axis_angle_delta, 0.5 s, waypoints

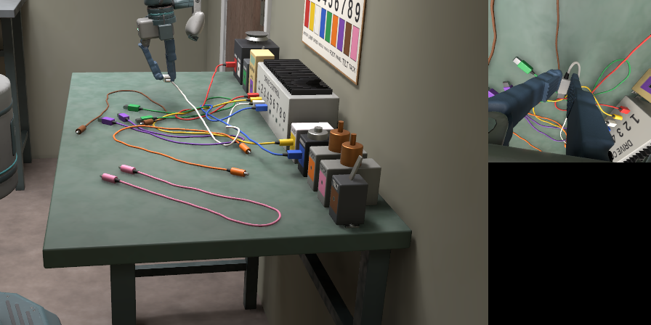R 538 -121 80, 12 -4 -99, 98 -16 12, 15. Base. Camera -40 -1741 520, 41 84 -36, 90 -43 4

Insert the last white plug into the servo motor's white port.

position: 10.2 9.6 0.3; rotation: 0.01 0.00 1.00 41.6; gripper: 0.0
base: 0.0 0.0 0.0
